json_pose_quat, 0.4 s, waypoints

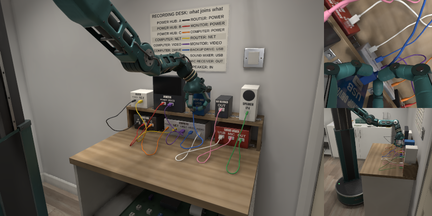R 486 440 162, 7 7 -99, -100 6 -7, 13, tips 0 -19 137, 8 5 131, -15 8 137. Base. Camera 261 -478 430, 8 96 -26, 100 -8 -2
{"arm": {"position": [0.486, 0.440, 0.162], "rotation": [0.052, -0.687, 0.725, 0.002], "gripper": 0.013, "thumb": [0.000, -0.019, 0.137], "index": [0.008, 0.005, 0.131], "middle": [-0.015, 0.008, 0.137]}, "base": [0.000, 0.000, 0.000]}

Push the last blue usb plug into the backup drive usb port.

{"arm": {"position": [0.488, 0.443, 0.168], "rotation": [0.083, -0.685, 0.723, 0.011], "gripper": 0.000, "thumb": [0.000, -0.011, 0.133], "index": [0.008, 0.004, 0.131], "middle": [-0.005, 0.002, 0.130]}}
